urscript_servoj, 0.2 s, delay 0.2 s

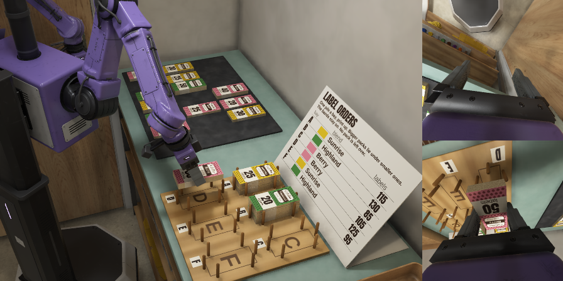R joints 162 3 -98 136 67 -54 -85, 104 -572 978, 27 -20 -94, 58 81 -1, 57. L joints 168 16 31 141 -19 -48 51, 310 130 935, 0 0 -100, 26 97 0, 94. Torso joints 693. Base. Camera -640 -1158 1831, 64 46 -62, 58 -81 0
servoj([2.8342, 0.0454, -1.7167, 2.3747, 1.1623, -0.9435, -1.4919]) # right
rq_move(100) # right
servoj([2.9268, 0.2849, 0.5359, 2.4554, -0.3289, -0.8373, 0.8879]) # left
rq_move(0) # left
set_torso([0.693])
set_base([0.000, 0.000, 0.0000])

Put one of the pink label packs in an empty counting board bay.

servoj([2.7870, 0.1052, -1.6826, 2.3859, 1.2801, -0.9380, -1.5952]) # right
rq_move(127) # right
servoj([2.9291, 0.2855, 0.5363, 2.4571, -0.3284, -0.8378, 0.8886]) # left
set_base([0.000, 0.000, -0.0002])
